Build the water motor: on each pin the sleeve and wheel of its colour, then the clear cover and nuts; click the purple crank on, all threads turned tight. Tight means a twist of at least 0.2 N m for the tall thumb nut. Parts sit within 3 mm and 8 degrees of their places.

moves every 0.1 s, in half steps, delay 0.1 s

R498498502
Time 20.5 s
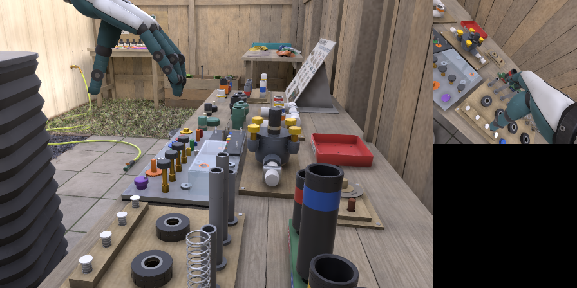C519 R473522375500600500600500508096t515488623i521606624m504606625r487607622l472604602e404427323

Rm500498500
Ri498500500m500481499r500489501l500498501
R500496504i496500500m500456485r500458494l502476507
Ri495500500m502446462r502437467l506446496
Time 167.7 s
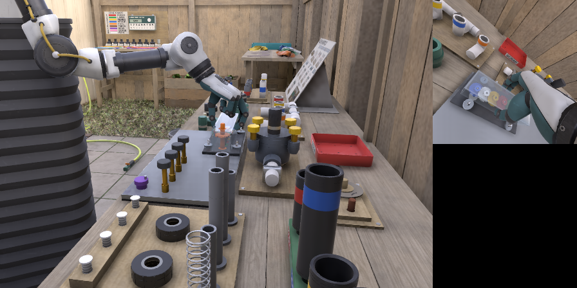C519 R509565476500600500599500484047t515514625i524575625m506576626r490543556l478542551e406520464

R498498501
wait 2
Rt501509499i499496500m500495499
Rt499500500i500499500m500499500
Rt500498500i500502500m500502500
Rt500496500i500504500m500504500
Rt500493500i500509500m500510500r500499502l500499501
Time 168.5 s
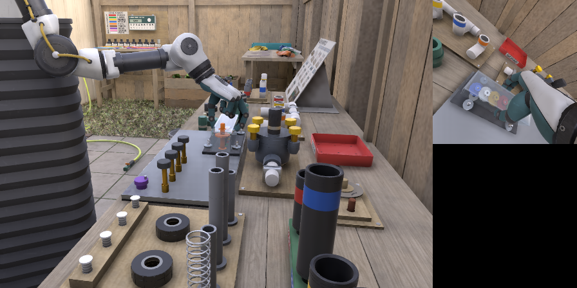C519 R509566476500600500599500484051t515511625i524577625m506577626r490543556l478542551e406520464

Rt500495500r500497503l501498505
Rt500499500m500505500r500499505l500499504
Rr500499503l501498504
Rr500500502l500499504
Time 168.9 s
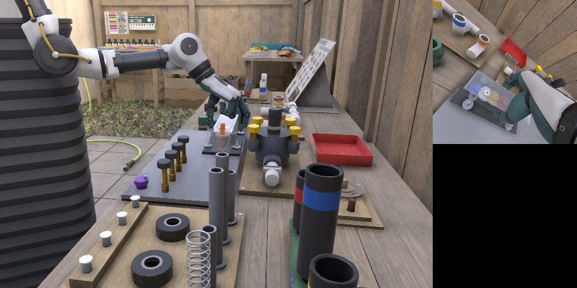C519 R509566476500600500599500484064t515507625i524585625m507586626r490541560l478540555e406520464

R499494503t500501500r500500502l501500504
R499484503i499500500r500500502
R499466503r500500502
R494456496500498500500r500500502l500500501
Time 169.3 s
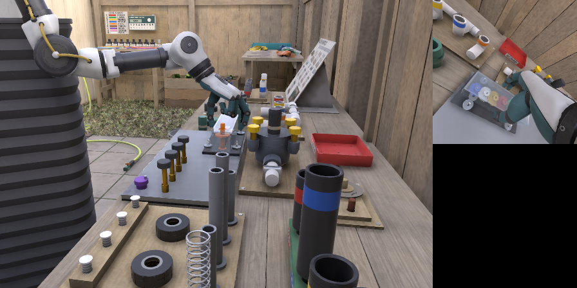C519 R509564476500600500599500484063t515508625i524586625m507586626r490541563l479539559e406520464

R489458487500494500500r500500502
R475464466500488500500t500511500i500488500m500488500r500499503
R459468445500478500500
R442472421500470500500t500511500i500490500m500493499
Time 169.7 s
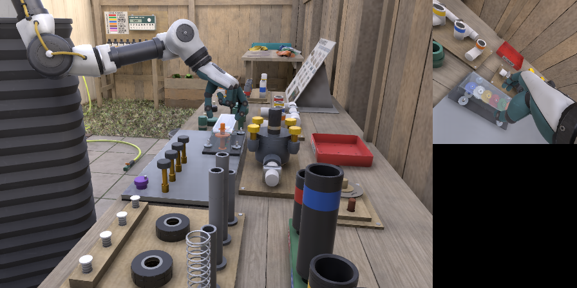C519 R506557472500600500599500489051t515513625i523579626m507579626r490540566l479539560e405520459

R430478406500464500500t500503500m500496499
R428484405500462500500t500503500
R431492412500464500500t500503499i500497499m500496499r500500499
R438498422500468500500i500499500m500499500
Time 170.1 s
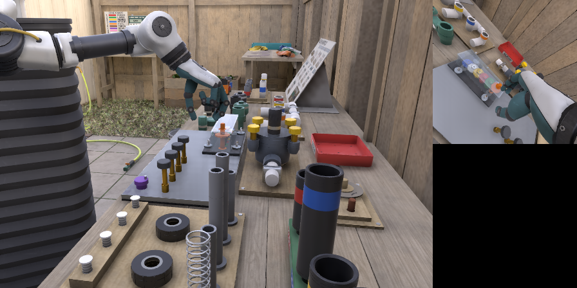C519 R493554454501600500599499513037t515520625i523573626m506573625r490540566l479539560e394511427

R447502434501472502500t499500500i500501500
R458506449501476502500t500499500
R473512467501484502500
R485514482500492500500
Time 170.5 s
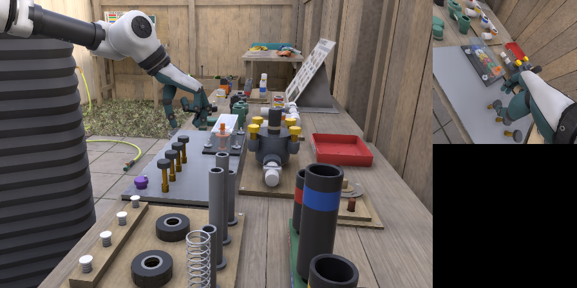C519 R483555441500600500595500531036t515521624i523573625m507572625r490540566l479539560e391484400

R495510493
hold
hold
hold
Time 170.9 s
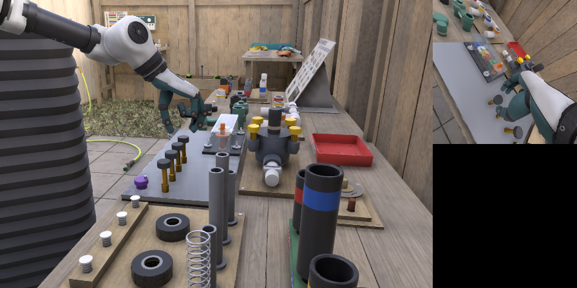C519 R482557440500600500594500533036t515521624i523573625m507573625r490540566l479539560e391481398

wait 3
R499496503
hold
R501502502
R503512503
R503520503
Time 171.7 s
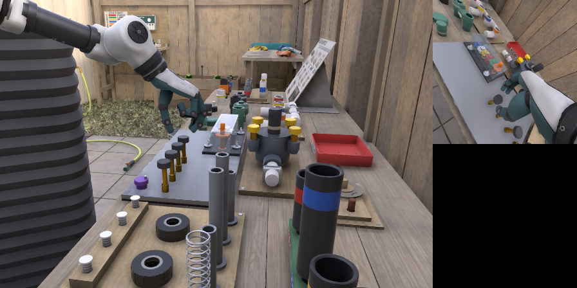C519 R482557440500600500594500533036t515521624i523573625m507572625r490540566l479539560e391481398

R501524504
R499520504
R499514503
R499506503
